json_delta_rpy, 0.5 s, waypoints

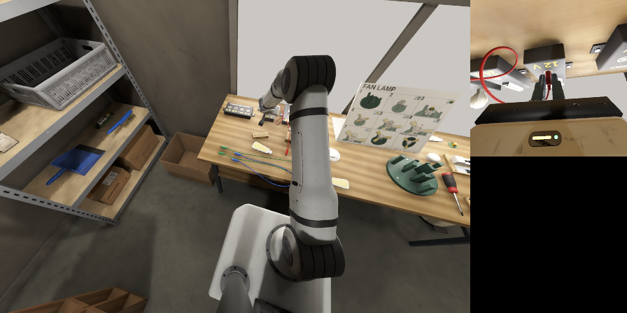R 750 196 53, 67 -7 -74, 9 100 -1, 11. Base. Camera -10 171 707, 51 16 -85, 30 -95 0

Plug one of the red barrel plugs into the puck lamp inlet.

{"arm": {"position": {"x": 0.2, "y": 0.0, "z": 0.7}, "grip": 0.24}, "base": {"forward": 0.1, "left": 0.0, "turn_left": 0.0}}
